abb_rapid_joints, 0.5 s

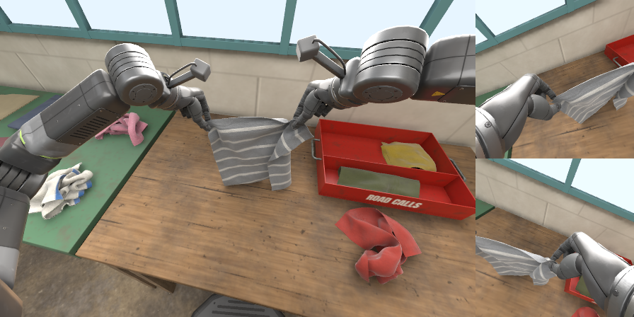R joints 127 45 -112 119 -105 59 -83, 476 -105 1084, 5 34 -94, 99 -15 0, 0, tips 13 39 123, 16 53 125, 6 45 63, -10 43 56, -22 42 51. L joints 73 43 -54 116 59 -85 67, 492 115 1046, 0 -31 -95, -100 3 0, 0, tips 16 -41 123, 16 -55 124, 7 -45 63, -10 -43 56, -22 -42 51. Torso joints 288. Base. Head 4 46. Camera 94 6 1376, 66 5 -75, 7 -100 0
T_ROB_R: MoveAbsJ [127.1,44.6,-112.5,119.0,-104.8,59.3,-83.4], vmax, fine, tool0;
T_ROB_R: g_MoveTo 0.0;
T_ROB_R: Set_thumb [13.5,39.3,123.4];
T_ROB_R: Set_index [16.5,53.0,124.8];
T_ROB_R: Set_middle [6.4,45.1,62.8];
T_ROB_R: Set_ring [-9.7,42.9,55.9];
T_ROB_R: Set_little [-21.8,41.6,51.1];
T_ROB_L: MoveAbsJ [73.5,43.0,-54.2,115.5,59.4,-84.7,66.7], vmax, fine, tool0;
T_ROB_L: g_MoveTo 0.0;
T_ROB_L: Set_thumb [15.8,-41.2,123.0];
T_ROB_L: Set_index [16.4,-55.2,124.0];
T_ROB_L: Set_middle [6.8,-44.8,62.8];
T_ROB_L: Set_ring [-10.0,-43.3,55.8];
T_ROB_L: Set_little [-21.9,-42.2,51.0];
Set_torso [287.8];
Set_base [0.0,0.0,0.0];
Set_head [4.0,46.0];

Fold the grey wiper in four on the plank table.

T_ROB_R: MoveAbsJ [128.6,43.6,-112.3,111.9,-99.2,58.4,-90.9], vmax, fine, tool0;
T_ROB_R: Set_thumb [17.4,58.3,115.4];
T_ROB_R: Set_index [20.3,34.5,116.6];
T_ROB_R: Set_middle [6.4,45.0,62.6];
T_ROB_R: Set_ring [-9.8,43.1,55.7];
T_ROB_R: Set_little [-21.4,41.6,51.1];
T_ROB_L: MoveAbsJ [81.0,37.0,-53.3,102.6,64.8,-86.4,55.3], vmax, fine, tool0;
T_ROB_L: Set_thumb [17.4,-57.6,116.2];
T_ROB_L: Set_index [19.1,-39.8,117.1];
T_ROB_L: Set_middle [6.8,-44.7,62.7];
T_ROB_L: Set_ring [-10.1,-43.6,55.6];
T_ROB_L: Set_little [-21.5,-42.2,51.1];
Set_head [4.1,46.1];
